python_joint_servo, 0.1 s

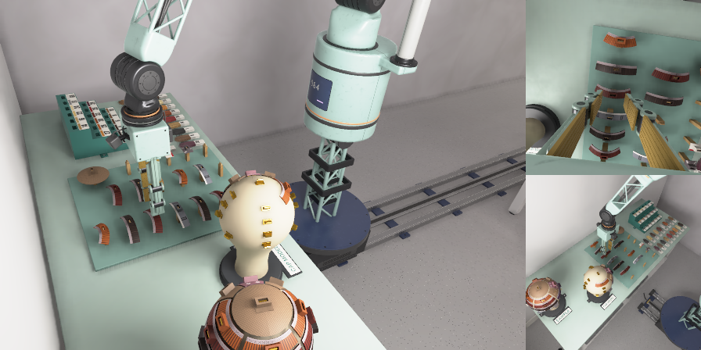R joints -17 60 91 1 30 16, 841 255 100, -1 1 -100, 0 -100 -1, 52. Torso joints 227. Camera 1040 1067 788, -44 -68 -59, -87 49 8
arm.servo_j([-0.301, 1.042, 1.585, 0.020, 0.527, 0.282])
arm.gripper.move(0.052)
torso.move(0.227)

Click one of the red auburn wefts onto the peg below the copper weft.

arm.servo_j([-0.307, 1.040, 1.596, 0.003, 0.503, 0.304])
